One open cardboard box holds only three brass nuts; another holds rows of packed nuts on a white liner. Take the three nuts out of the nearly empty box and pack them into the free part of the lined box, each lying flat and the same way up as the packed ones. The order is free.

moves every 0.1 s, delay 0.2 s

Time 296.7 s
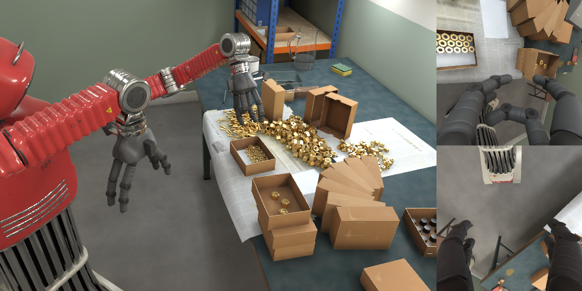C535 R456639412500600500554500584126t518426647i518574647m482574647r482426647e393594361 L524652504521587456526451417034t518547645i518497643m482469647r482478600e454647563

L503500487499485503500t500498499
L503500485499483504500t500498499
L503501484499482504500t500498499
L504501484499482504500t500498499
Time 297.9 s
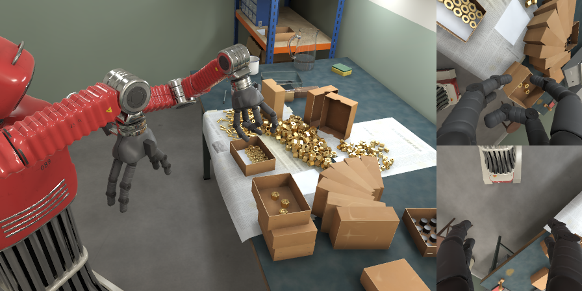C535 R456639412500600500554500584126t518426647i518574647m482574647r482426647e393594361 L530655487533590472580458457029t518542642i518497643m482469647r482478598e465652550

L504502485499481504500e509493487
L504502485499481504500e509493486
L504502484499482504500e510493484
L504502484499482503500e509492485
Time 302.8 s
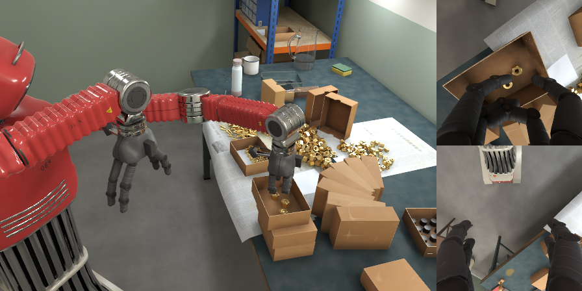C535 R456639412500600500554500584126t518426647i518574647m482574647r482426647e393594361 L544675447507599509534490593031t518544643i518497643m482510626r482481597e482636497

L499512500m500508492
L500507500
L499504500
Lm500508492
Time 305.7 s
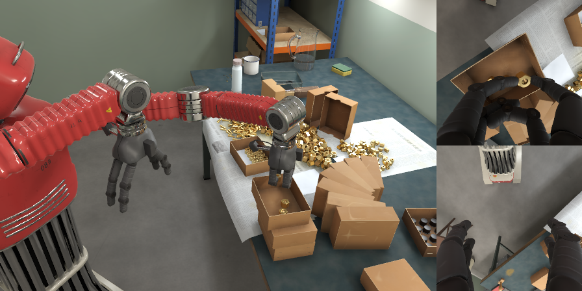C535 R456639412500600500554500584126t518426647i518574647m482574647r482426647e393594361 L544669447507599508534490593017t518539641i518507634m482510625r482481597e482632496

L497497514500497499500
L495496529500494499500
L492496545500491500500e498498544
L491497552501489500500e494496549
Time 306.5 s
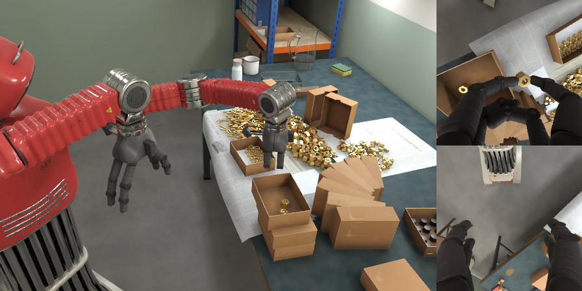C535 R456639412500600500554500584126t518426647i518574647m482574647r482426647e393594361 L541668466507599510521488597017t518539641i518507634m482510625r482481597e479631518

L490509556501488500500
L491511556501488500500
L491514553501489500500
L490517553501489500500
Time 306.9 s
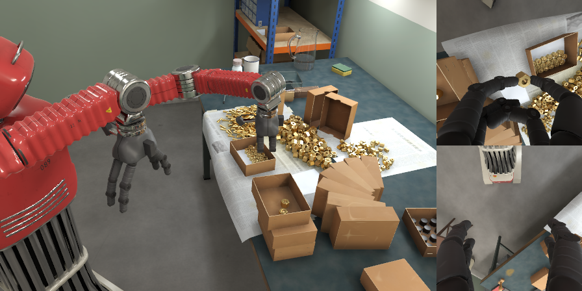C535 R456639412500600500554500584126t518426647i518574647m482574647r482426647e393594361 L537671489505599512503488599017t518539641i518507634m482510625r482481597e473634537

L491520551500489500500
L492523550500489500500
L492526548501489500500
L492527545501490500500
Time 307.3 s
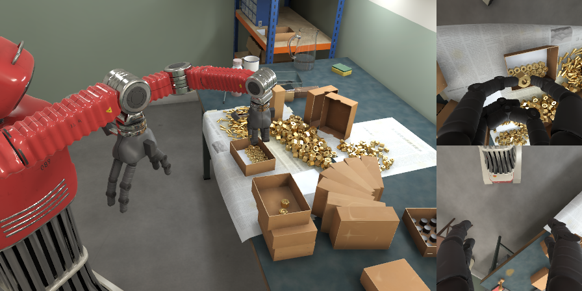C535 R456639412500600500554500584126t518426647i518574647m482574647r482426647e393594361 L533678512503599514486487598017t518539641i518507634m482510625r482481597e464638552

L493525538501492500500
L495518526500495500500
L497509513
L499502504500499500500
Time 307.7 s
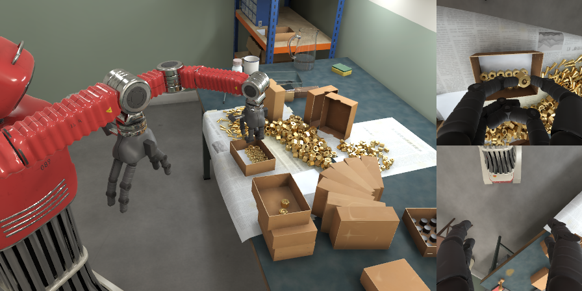C535 R456639412500600500554500584126t518426647i518574647m482574647r482426647e393594361 L530691533501599515471486595017t518539641i518507634m482510625r482481597e456641561

hold
hold
L499506500
L499514500501499500500
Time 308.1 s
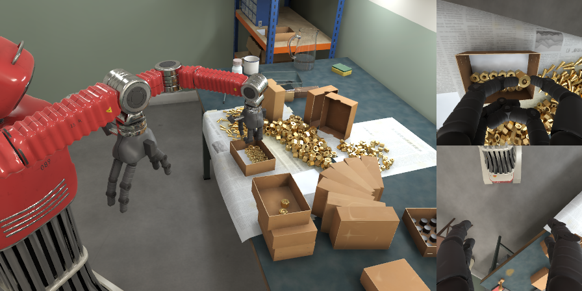C535 R456639412500600500554500584126t518426647i518574647m482574647r482426647e393594361 L529693536501599515468486594017t518539641i518507634m482510625r482481597e455641563

L499522501
L499525501
L499525501
L499523500
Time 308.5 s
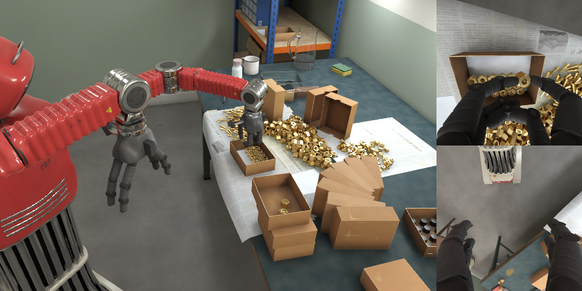C535 R456639412500600500554500584126t518426647i518574647m482574647r482426647e393594361 L529698536500599516468485593017t518539641i518507634m482510625r482481597e455642563

L499519500
L500513500
L500508501
L499505500
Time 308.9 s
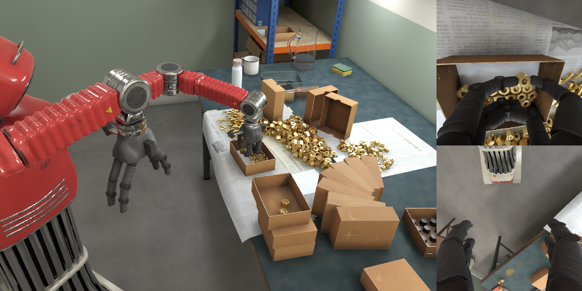C535 R456639412500600500554500584126t518426647i518574647m482574647r482426647e393594361 L529708536500599516468485593017t518539641i518507634m482510625r482481597e455644563

hold
hold
hold
Lt500502502i500494505
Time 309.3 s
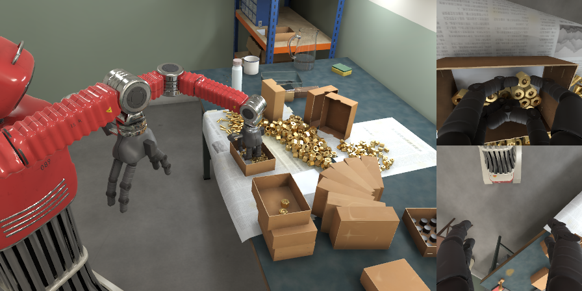C535 R456639412500600500554500584126t518426647i518574647m482574647r482426647e393594361 L529712536500599516468485593017t518539641i518507634m482510625r482481597e455644562

Lt500501503i500491506m500508492
Lt500500502i500489506
Lt500500501i500494505
Lt500501500i500499502
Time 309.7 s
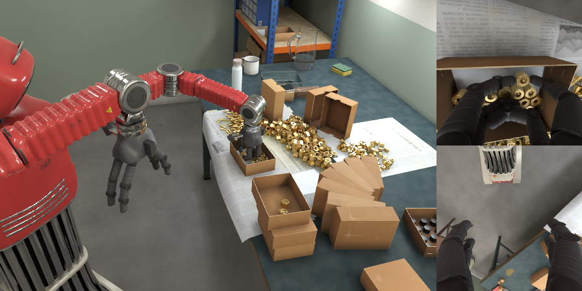C535 R456639412500600500554500584126t518426647i518574647m482574647r482426647e393594361 L529712536500599516468485593022t518541643i518503638m482510625r482481597e455644562

Li500502501
hold
hold
hold
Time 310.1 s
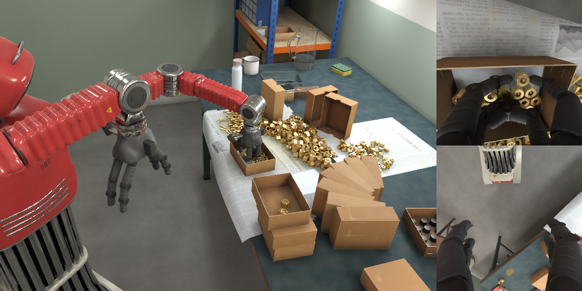C535 R456639412500600500554500584126t518426647i518574647m482574647r482426647e393594361 L529712536500599516468485593027t518541643i518498642m482510625r482481597e455644562

L500491501
L500480501
L500463500
L499452498499502500500
L500455491499508501500
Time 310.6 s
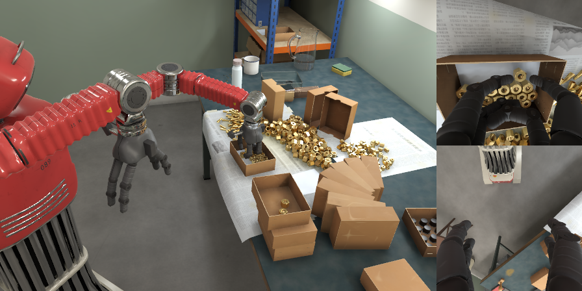C535 R456639412500600500554500584126t518426647i518574647m482574647r482426647e393594361 L529707536500599516468485594027t518541643i518499642m482510625r482481597e455644563

L501466484500515502500
L503478479500518502500
L503483477500520502500e510494490
L502486478500519502500
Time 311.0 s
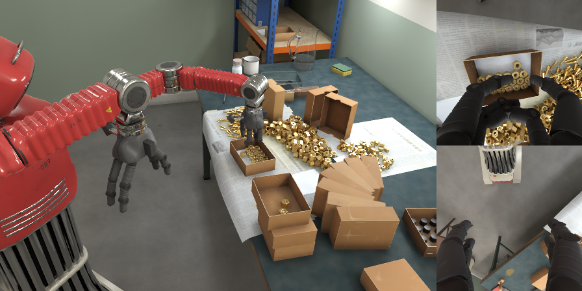C535 R456639412500600500554500584126t518426647i518574647m482574647r482426647e393594361 L530691532501599515482486597027t518541643i518499642m482510625r482481597e456642562

L502487478499519502500
L502489478499520502500
L503489478500519502500
L503488478500519502500
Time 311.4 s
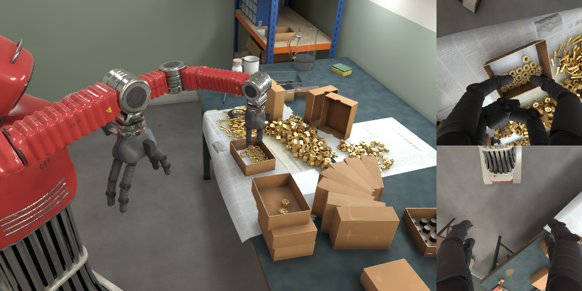C535 R456639412500600500554500584126t518426647i518574647m482574647r482426647e393594361 L531686522502599513509487599027t518541643i518499642m482510625r482481597e460640557

L503488478499519502500
L502489478499520502500
L502490478499520502500e508494489
L502491478500519502500
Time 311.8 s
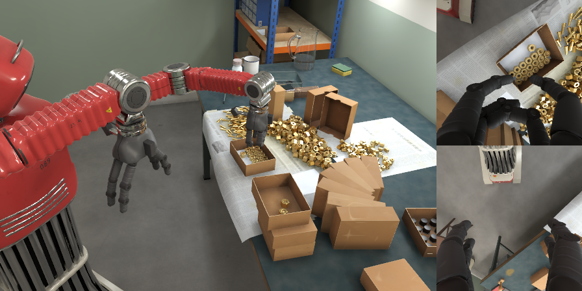C535 R456639412500600500554500584126t518426647i518574647m482574647r482426647e393594361 L532682514503599512534487593027t518541643i518499642m482510625r482481597e464639552

L502490478500519502500
L502490478499519502500
L503490478499520502500
L503491478499520502500
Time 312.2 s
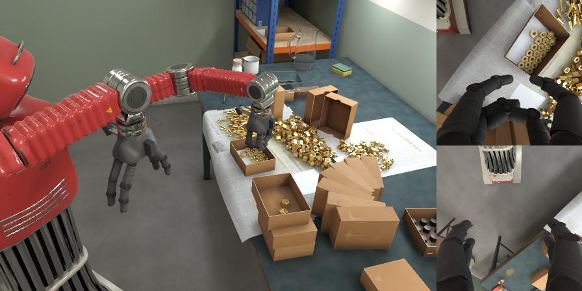C535 R456639412500600500554500584126t518426647i518574647m482574647r482426647e393594361 L533678504503599511561490578027t518541643i518499642m482510625r482481597e468637547

L502492477500519502500
L502492478500519502500
L502491478499519502500
L502491478499520502500
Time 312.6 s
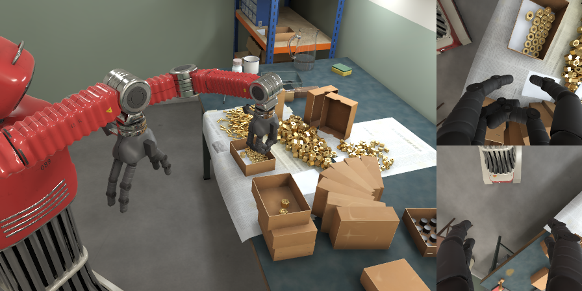C535 R456639412500600500554500584126t518426647i518574647m482574647r482426647e393594361 L535675494503600509581492558027t518541643i518499642m482510625r482481597e471635541

L502492478499520502500
L503493479500519502500
L503492479500519502500
L502492478499519502500
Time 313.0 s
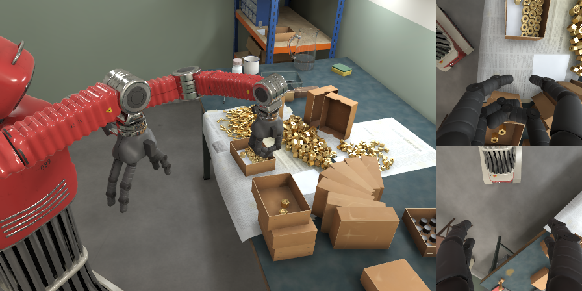C535 R456639412500600500554500584126t518426647i518574647m482574647r482426647e393594361 L536673486502600508593495536027t518541643i518499642m482510625r482481597e475634533

L502492478499519502500
L502493478499519501500
L502493478499519501500
L502493478500520502500
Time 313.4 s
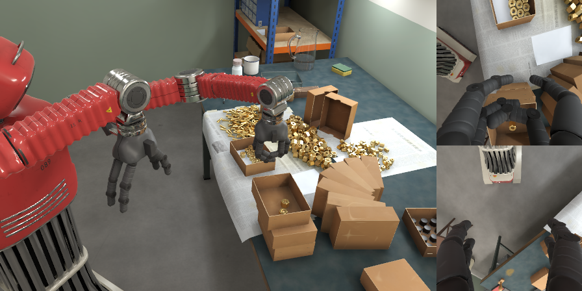C535 R456639412500600500554500584126t518426647i518574647m482574647r482426647e393594361 L537670476500600507600499506027t518541643i518499642m482510625r482481597e478632525

L503493478500520502500
L503494478499519502500
L502494478499519502500
L502494478499519502500
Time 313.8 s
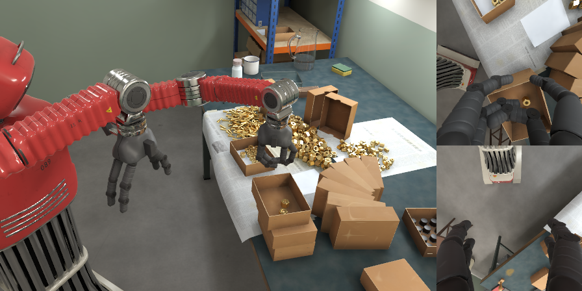C535 R456639412500600500554500584126t518426647i518574647m482574647r482426647e393594361 L539668466499600506597502478027t518541643i518499642m482510625r482481597e480631516

L502495478500520501500
L503496478500519501500
L503496478499519502500
L502497478499519502500
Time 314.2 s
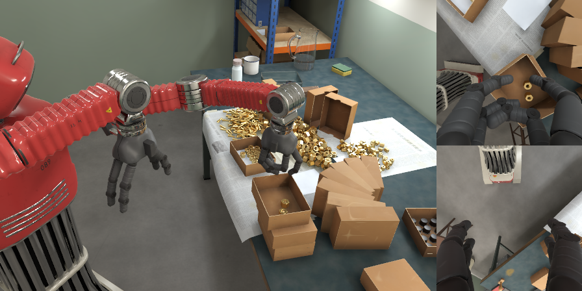C535 R456639412500600500554500584126t518426647i518574647m482574647r482426647e393594361 L540666457498600506587504452027t518541643i518499642m482510625r482481597e481629507

L502499479499519501500
L502502483500516501500
L501504488500511501500
L500503493
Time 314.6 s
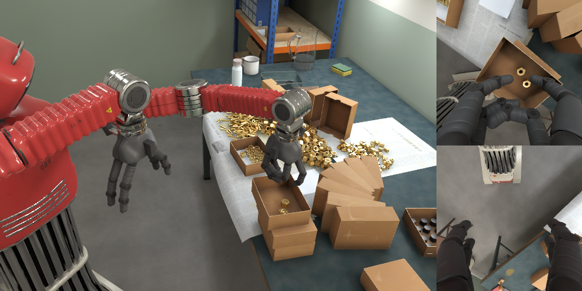C535 R456639412500600500554500584126t518426647i518574647m482574647r482426647e393594361 L541666448497600505571506430027t518541643i518499642m482510625r482481597e481627495

hold
hold
hold
Lt500496499i500490505
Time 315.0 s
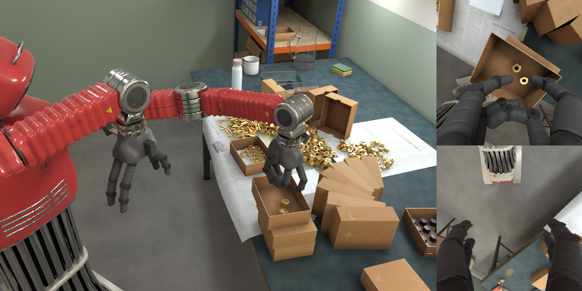C535 R456639412500600500554500584126t518426647i518574647m482574647r482426647e393594361 L542667445496600506566507425027t518541643i518499642m482510625r482481597e481628491

Lt500493499
hold
L499498501500501500500t500496499
hold
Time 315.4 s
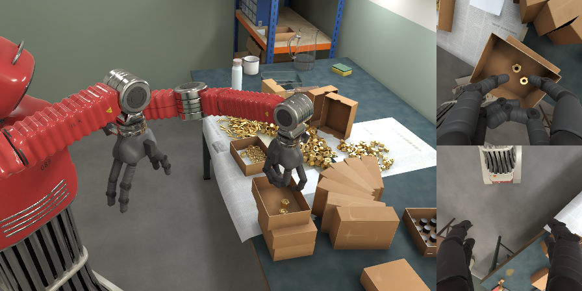C535 R456639412500600500554500584126t518426647i518574647m482574647r482426647e393594361 L542667445496600506566507425030t518538643i518492645m482510625r482481597e481628491

hold
L499498500
hold
hold
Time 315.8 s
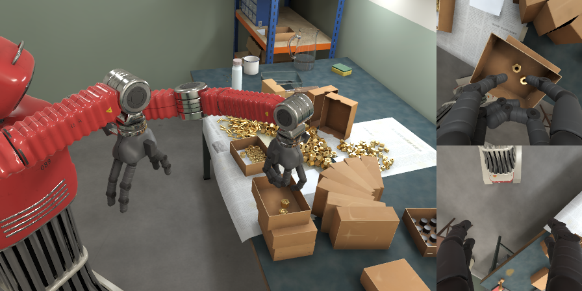C535 R456639412500600500554500584126t518426647i518574647m482574647r482426647e393594361 L542667445496600506565507425029t518534642i518489647m482510625r482481597e481628491

L500514500501501500500
L501529499502502500500
L501534499
L500525499
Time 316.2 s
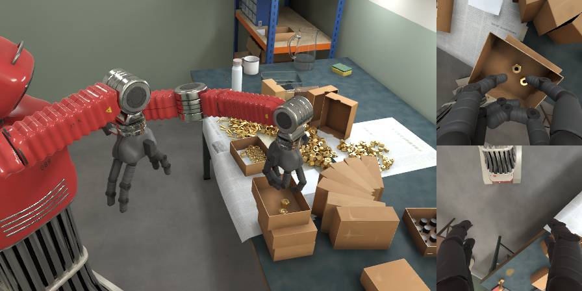C535 R456639412500600500554500584126t518426647i518574647m482574647r482426647e393594361 L542671445496600507565508424029t518534642i518489647m482510625r482481597e481628491

L499518501
L499513501
L499509501
R499499500 L499505500
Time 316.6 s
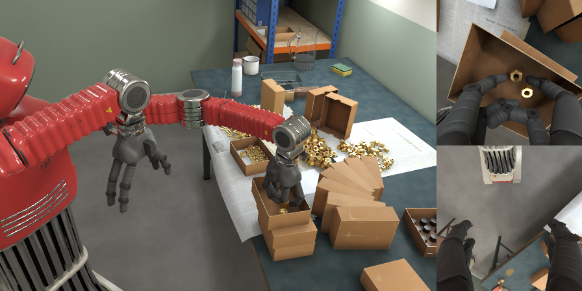C535 R456639412500600500554500584126t518426647i518574647m482574647r482426647e393594361 L542682445496600508564508424029t518534642i518489647m482510625r482481597e482634492

hold
L499499500
hold
hold
Lt500499500i500508497
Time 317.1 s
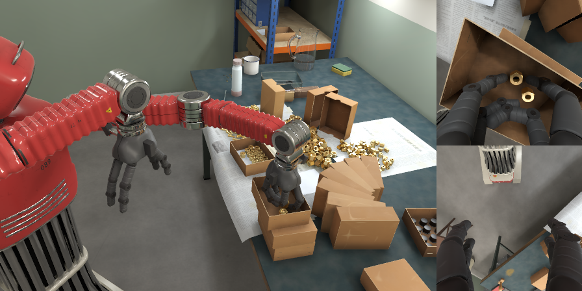C535 R456639412500600500554500584126t518426647i518574647m482574647r482426647e393594361 L542684445496600508564508424029t518534642i518489647m482510625r482481597e482636493

Lt500494499i500508496
hold
hold
Lt500495498i500503499
Li500505499
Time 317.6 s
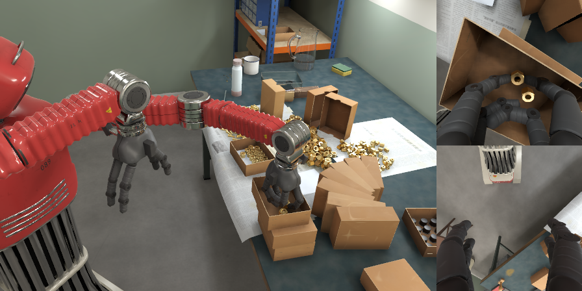C535 R456639412500600500554500584126t518426647i518574647m482574647r482426647e393594361 L542684445496600508564508424019t518530641i518496644m482510625r482481597e482636493

Lt500496498i500507498
Li500509496
Li500511494
hold
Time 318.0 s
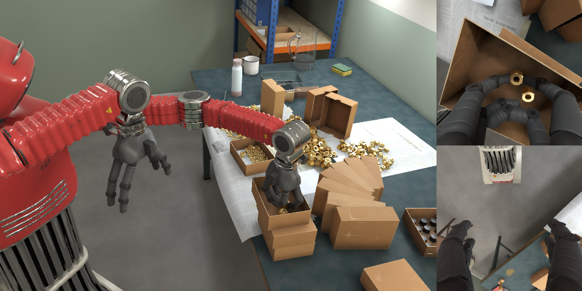C535 R456639412500600500554500584126t518426647i518574647m482574647r482426647e393594361 L542684445496600508564508424017t518528640i518495645m482510625r482481597e482636493

hold
L499493501
L499487501
L499477500
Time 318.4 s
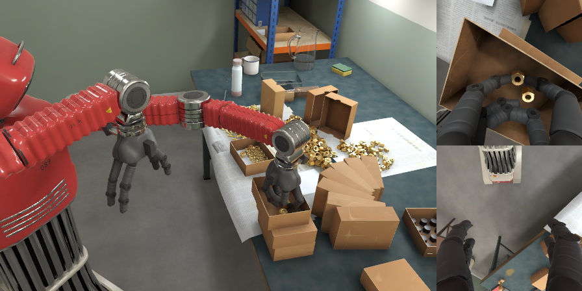C535 R456639412500600500554500584126t518426647i518574647m482574647r482426647e393594361 L542684445496600508564508424016t518529640i518497643m482510625r482481597e482636493

L499470500
L500465500
L499467500
L499478500
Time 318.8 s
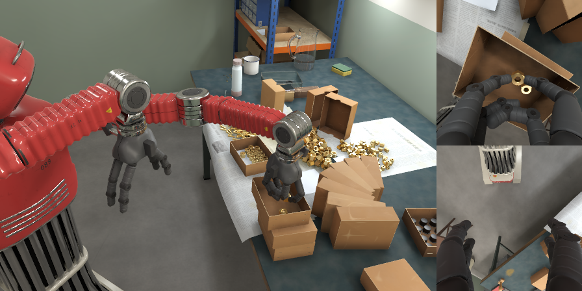C535 R456639412500600500554500584126t518426647i518574647m482574647r482426647e393594361 L542677445496600507564508424016t518530640i518497643m482510625r482481597e481632492

L499490501
hold
hold
L498496505500496500500
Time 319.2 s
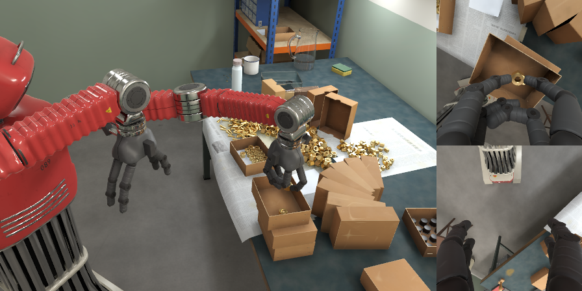C535 R456639412500600500554500584126t518426647i518574647m482574647r482426647e393594361 L542668445496600507564508424016t518530640i518497643m482510625r482481597e480628489

L498494510500491500500
L497495516500485499500
L496497518500482499500
L496499519500481500500
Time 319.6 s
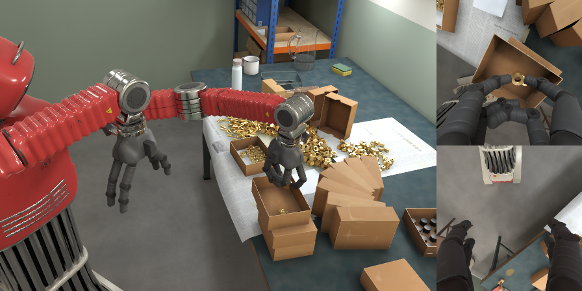C535 R456639412500600500554500584126t518426647i518574647m482574647r482426647e393594361 L542667446496600508567508426016t518530640i518497643m482510625r482481597e481627491

L496500520500481501500e499500522
L496501520500481500500
L496501520500481500500
L496501519500481500500
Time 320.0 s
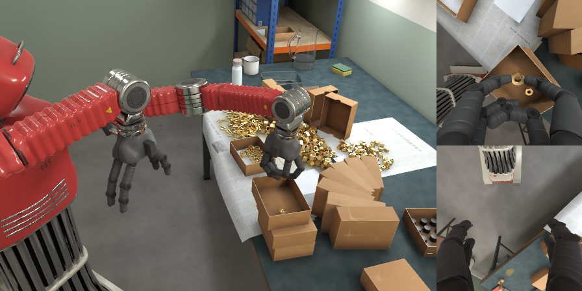C535 R456639412500600500554500584126t518426647i518574647m482574647r482426647e393594361 L540667454494600506585508448016t518530640i518497643m482510625r482481597e481628500

L496502519500481500500
L496502520500481500500
L496503520500481500500
L496503520500481500500
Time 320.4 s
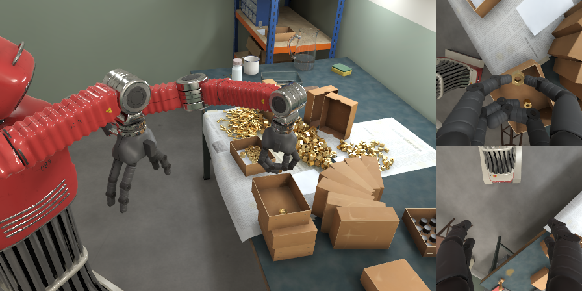C535 R456639412500600500554500584126t518426647i518574647m482574647r482426647e393594361 L539668462493600505596508474016t518530640i518497643m482510625r482481597e481629509

L496503519500482500500
L496503520500481500500
L496504520500481500500
L496504520500481500500
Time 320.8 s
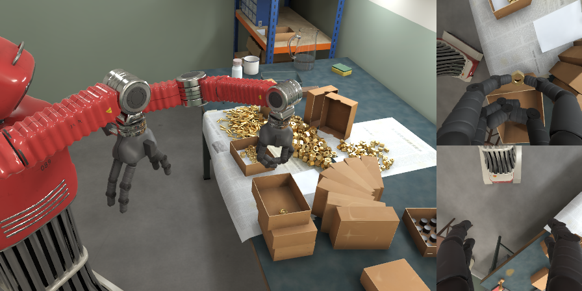C535 R456639412500600500554500584126t518426647i518574647m482574647r482426647e393594361 L538670470493600503600507501016t518530640i518497643m482510625r482481597e479631518

L496504519500481500500
L496504519500481500500
L496504520500481500500
L496504520500481500500
